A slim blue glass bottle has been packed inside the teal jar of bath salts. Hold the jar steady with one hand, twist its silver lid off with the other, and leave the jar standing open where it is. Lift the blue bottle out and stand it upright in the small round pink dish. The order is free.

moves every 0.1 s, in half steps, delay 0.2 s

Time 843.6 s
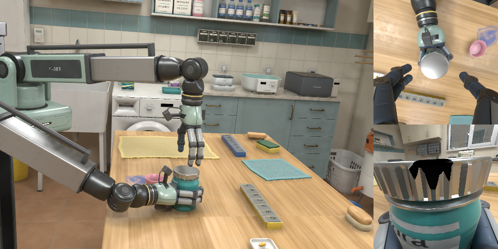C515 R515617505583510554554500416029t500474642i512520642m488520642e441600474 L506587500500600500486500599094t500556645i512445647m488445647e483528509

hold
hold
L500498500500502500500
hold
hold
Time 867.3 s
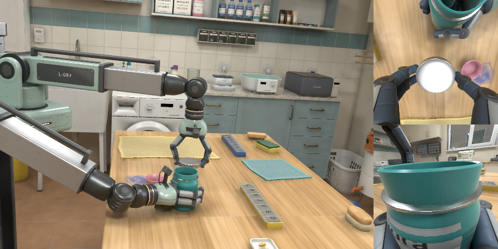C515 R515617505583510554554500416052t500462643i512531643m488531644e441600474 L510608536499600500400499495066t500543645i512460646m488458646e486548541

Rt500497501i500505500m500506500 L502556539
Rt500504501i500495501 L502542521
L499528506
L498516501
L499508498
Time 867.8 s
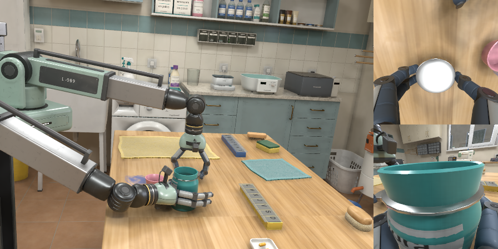C515 R515617505583511554554500416104t500439646i512561646m488560646e441600474 L511622547500600500400500495066t500543645i512460646m488458646e487558549

hold
hold
hold
hold
hold
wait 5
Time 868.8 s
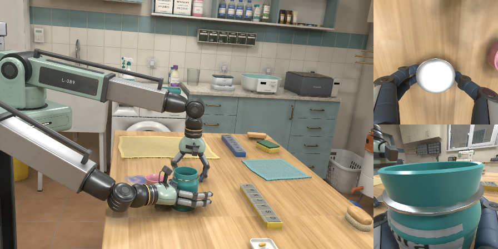C515 R515617505583510554554500416103t500440645i512560647m488560646e441600474 L511624547500600500400500495066t500543645i512460646m488458646e487559549

R488496493 Lt500453483i500536491m500538490
R474492483
R453488469 Lt500459488i500531493m500533493
R437484456 Lt500471494i500522496m500523496
R425476449 Lt500490499i500508499m500508499
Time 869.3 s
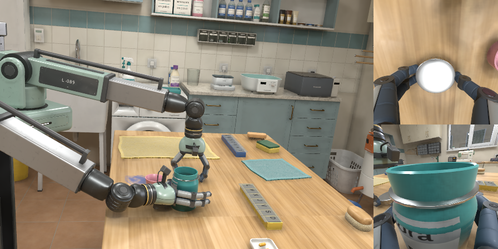C515 R513616504583510554554500416103t500440645i512560647m488560646e439599474 L511624547500600500400500495066t500542645i512460646m488458646e487559549

R421466447 Lt500501500i500499500m500499500
R422452448 L500498500t500503500i500497500m500497500
R428438454m500499500 Lt500501500i500499500m500499500
R441434465492494496500t500506501i500494501m500493501 Lt500502500i500498500m500498500
R457436478481488493500t500503500i500496500m500496500 L500494500t500504500i500494500m500495500
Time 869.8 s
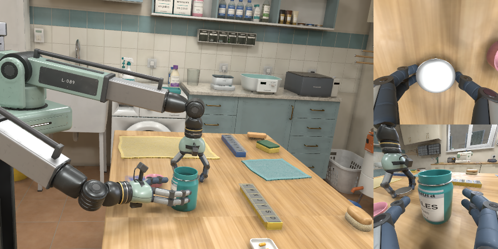C515 R495609492584511554554500416102t500440645i512560647m488560646e420591464 L511624547500600500400500495071t500546645i512458646m488456646e487559549

R477450501465476487500t500510501i500491501m500491501 L500480500t500505500i500493500
R495464518453468483500t500524499i500481500m500481500 L499462498t500502500i500496500m500498500
R506476527443462480500t500501500i500498500m500498500 L500434493i500499500
R509484528440458478500t500496499i500500499m500500499 L501410483t500498500
R507486522440458478500t500492500i500502500m500502500 L503392469t500490500i500506500m500506500
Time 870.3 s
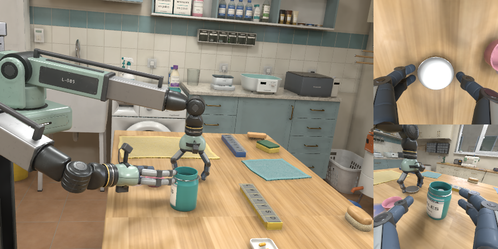C515 R488598490577516562564481425082t500451646i512550647m488550647e418580459 L512621547500600500400500495080t500550645i512452646m488452646e487557549

R506488516439458481500t500499499i500499499m500500499 L504388459t500495500i500505500m500505500
R504490507439458481500t500504500i500497500m500496500 L505394453498506501500t500486500i500512500m500511500
R505490497440458482500t500516499i500488499m500487499 L505408453497518502500t500499500i500503500m500503500
R504490488441458484500t500508500i500495500m500495500 L506438455492538503500t500490500i500507500m500507500
R504488481441458487500t500521498i500484499m500485499 L506466458489556505500t500502500i500500501m500501500
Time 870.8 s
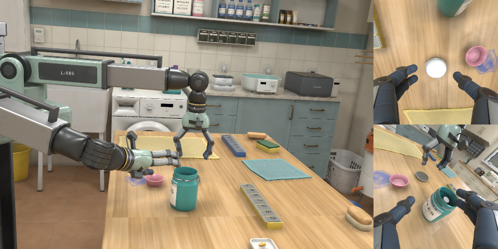C515 R489596495557541571576440474079t500451646i512547647m488546646e432564458 L512596539500600500400500498063t500539645i512460646m488459646e488535542

R504486473442458488500t500501500i500499500m500500501 L504490463484572506500i500500501
R504482466443460490500i500499500m500499500 L506500465482580505500t500502500i500501500m500501500
R503476457444460492500t500493500i500504500m500504500 L505504468481582503500
R503472450443462494500t500499500i500499500m500499500 L505504468479582502500i500500499m500501500
R502468446445464496500t500501500m500499500 L504504466477584498500t500491499i500507499m500507499
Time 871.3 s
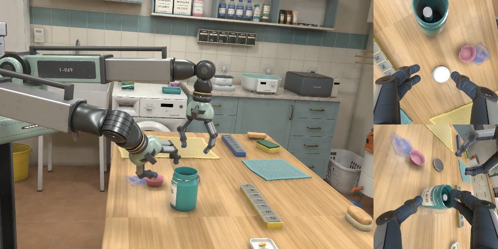C515 R489594489540568562569433529058t500462645i512538646m488538647e442549458 L514591530494599491411498546060t500539645i512461647m488462646e493532539

R504468449448466498500t500504500i500496500m500496500 L502504467476584497500t500496500i500504500m500504500
R507476464461474499500t500512498i500491499m500491499 L502502467475582495500t500486498i500512499m500511499
R513488484473482499500t500504500i500496500m500496500 L503500469474582493500t500500501i500502501m500502501
R520502508486490500500t500508499i500494499m500494499 L505500468472582490500t500492499i500506499m500506499
R524510525493496500500t500519495i500485497m500485497 L504500471471582488500t500502501i500500501m500500501
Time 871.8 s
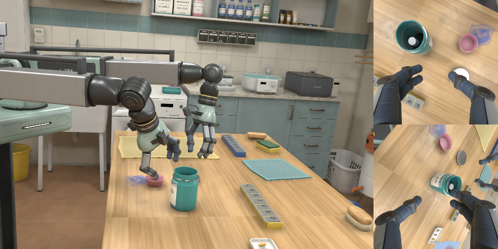C515 R490588478528587540554451568048t500468645i512533646m488533646e450535460 L514592523485597480458512590043t500530644i512469646m488469646e499534538

R524516532t500505500i500496500m500496500 L504498471469580487500t500502500
R521516532t500515496i500487498m500487498 L504498471469578487500t500501501
R517512525t500491503i500505502m500505502 L504498471468576485500t500501501i500501500m500501500
R511508517 L504498473470570484500
R504504509t500489503i500507502 L503496479477556487500t500495499i500506499m500505499
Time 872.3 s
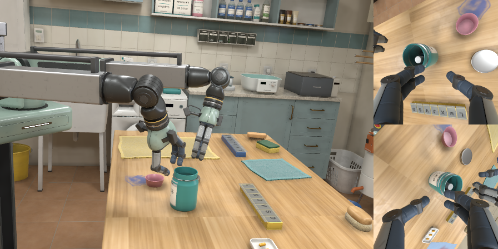C515 R495591483527589537552455572027t500479643i512524645m488524645e454537465 L515592516478593470515533593043t500530645i512470647m488470647e504536538

R501500504 L502496484482538491500t500499500i500501500m500501500
Rm500501500 L499498491489520495500
L499498496
hold
hold
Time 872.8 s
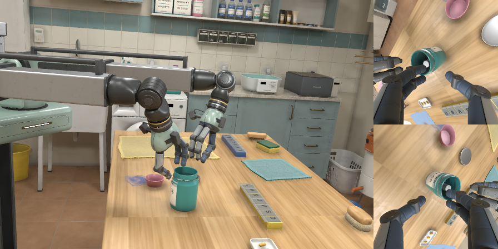C515 R497592486527589537552455572039t500471645i512528647m488528647e456538467 L516592511473589463552545572038t500528645i512473647m488473647e508538537

hold
hold
hold
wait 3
R501502502 L496502498
R503506505 L494506494
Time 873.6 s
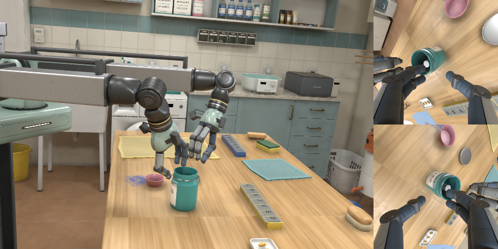C515 R497592486527589537552455572040t500471645i512528647m488528647e456538467 L516592511473589463552546572039t500529646i512472647m488472647e508538537

R506514513 L488514489
R509520518 L484520484
R511526519 L485524481
R509528518 L486526483
R506528513 L489528488
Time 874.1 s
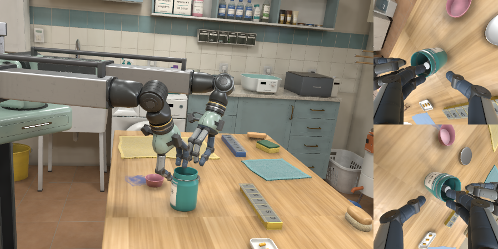C515 R498595488527589537552455572040t500471645i512528647m488528647e457540469 L514595510473589463552546572039t500529646i512472647m488472647e506540536

R503528508 L493528493
R500526500 L499526498
R498524497 L501524502
R498522494 L502522503
R498522494 L502522503
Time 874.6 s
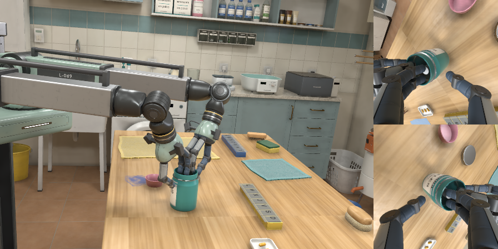C515 R500602490527589537552455572040t500471645i512528647m488528646e459547471 L513602507473589463552546572039t500529646i512472647m488472647e505547534

R498522497 L504522502
R499522498 L503522501
R500522500502500499500 L500528500500500500500
R503520501503500498500 L498532497499500503500m500505501
R503514501507500496500 L496532493498500504500m500508501
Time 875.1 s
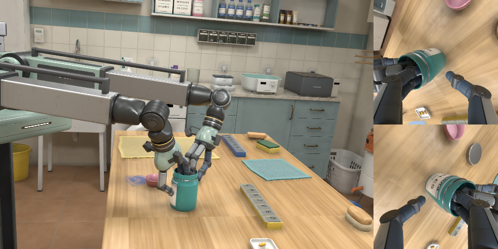C515 R500607490527589537552455572040t500471645i512528647m488528646e459551471 L514605508473589462552546571041t500529646i512472647m488468646e506550535

R504508502508500494500 L493530490498502504500m500511501
R507506503508500494500 L492528488498502504500m500514501
R507504503508500494500m500502501 L492526488499500506500m500519500
R505502504507500496500m500503501 L493524490501500504500m500522500
R503502505505500497500m500504501 L494522492502500503500m500526499
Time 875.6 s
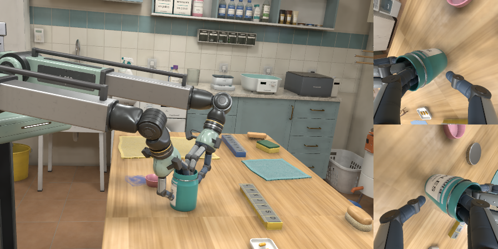C515 R500610490530586541551449569038t500471645i512528647m488525646e457556469 L513607508469585456551553568046t500529646i512472647m488459647e508554538

R502502503503500498500m500505501 Lm500528498
Rm500506501 L496520493506500498500m500530497
Rm500507501 Lm500531496
R504500502m500507501 Lm500533495
Rm500508501 Lm500534494
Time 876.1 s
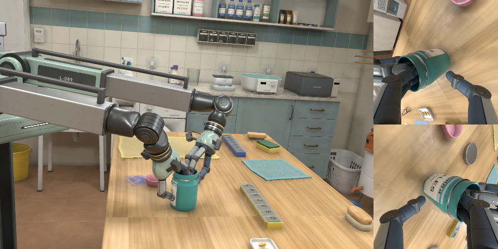C515 R500610491533584544550445567038t500471645i512528647m488525646e456557468 L513607507467582453549557566045t500529646i512472647m488461648e508555539

Lm500535493
Rm500508501 Lm500536492
Rm500508501 Lm500537491
Rm500508501 Lm500538490
Rm500508501 Lm500539489
